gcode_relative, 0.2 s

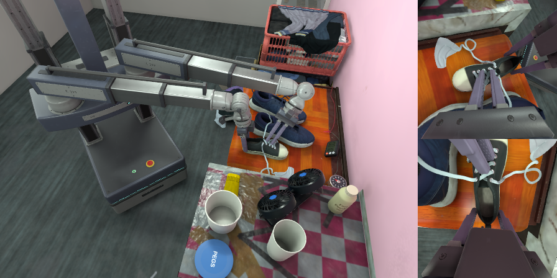R 570 414 33, 15 14 -98, 69 -72 0, 49. L 628 489 70, 7 -57 -82, -85 -47 25, 12. Camera 1034 -57 912, -52 31 -80, 53 85 -1

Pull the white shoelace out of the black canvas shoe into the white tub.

T1 G91 G1 X0.0 Y0.0 Z0.0 A0.0 B0.0 C0.0 S41.3
T2 G91 G1 X0.7 Y-0.9 Z-1.3 A0.6 B-0.4 C0.2 S12.0
